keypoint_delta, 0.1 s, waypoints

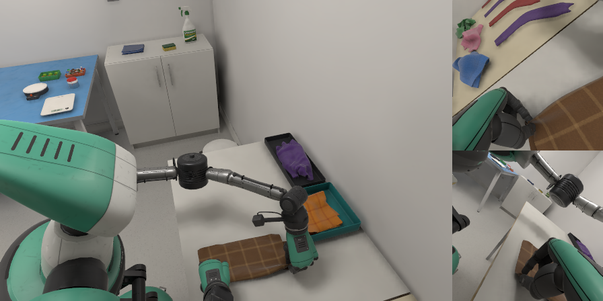R -89 780 393, -5 97 25, -19 -26 95, 0, tips 15 40 123, 17 54 124, 6 45 63, -10 43 56, -22 42 51. L 142 784 443, -7 97 25, -26 -26 93, 0, tips 16 -41 123, 16 -56 125, 7 -45 63, -10 -43 56, -22 -41 51. Base. Camera 802, -3 63 78, 100 5 0

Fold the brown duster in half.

R500499498501501496499499505t501510495i502490495m500500503r500499502l500499503 L501499499499500503501502494t500491496i502512495m500500504r500501503l500501502 B500500500
